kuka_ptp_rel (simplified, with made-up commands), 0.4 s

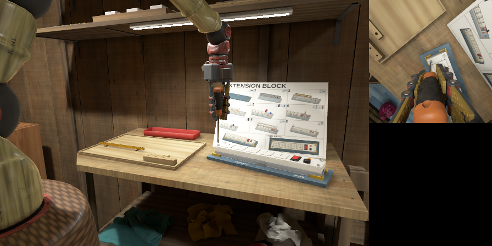R joints 4 23 23 73 0 61 105, 696 -50 966, 1 0 -100, 94 -33 1, 27. Torso joints 140. Base. Camera -48 -530 1130, 74 64 -21, 65 -76 -2

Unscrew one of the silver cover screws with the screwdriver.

PTP_REL {A1 -0.06, A2 0.32, A3 0.26, A4 0.06, A5 -0.16, A6 -0.47, A7 -0.48}
GRIP(0.0)
